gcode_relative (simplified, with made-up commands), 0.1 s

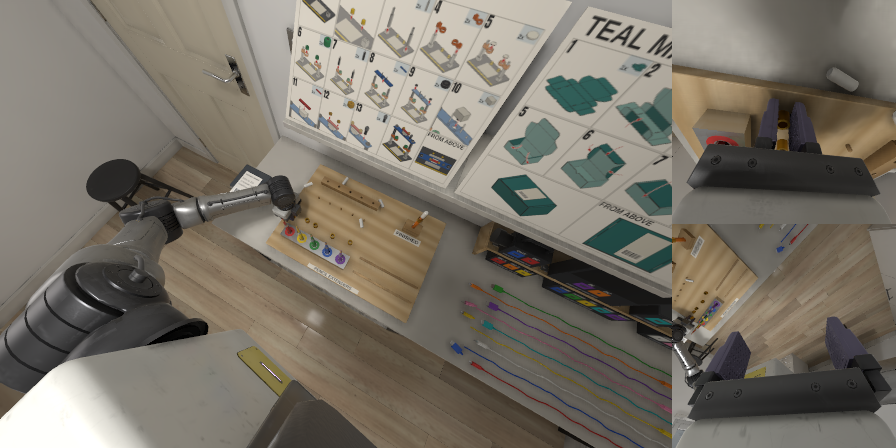R 300 -330 596, 0 0 -100, -39 -92 0, 94. L 376 375 35, 0 0 -100, 99 14 0, 16. Base. Head 37 69. Camera 205 34 813, 29 22 -93, 60 -80 0

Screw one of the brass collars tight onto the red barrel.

T2 G91 G1 X0.1 Y0.1 Z5.8 A0.0 B0.0 C0.0 S0.3
